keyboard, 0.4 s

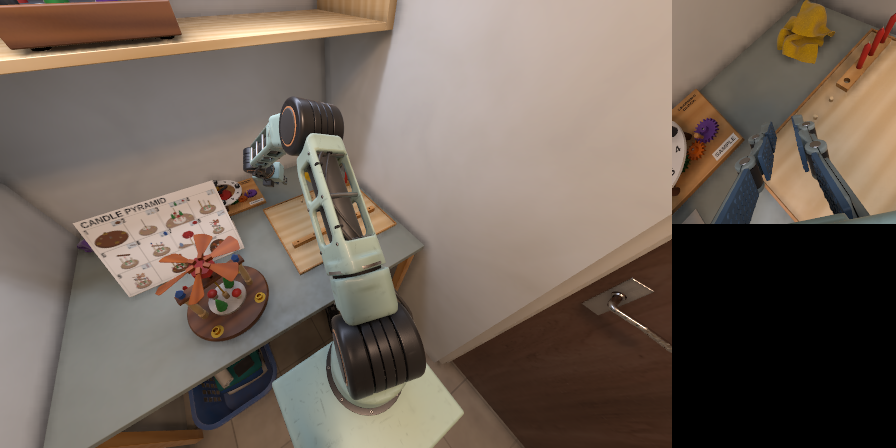R -238 592 777, 3 76 65, 100 0 -5, 24. Base. Camera 789, 0 74 67, 100 0 0

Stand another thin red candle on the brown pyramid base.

> d74 f21 w56 k1 q4 z6
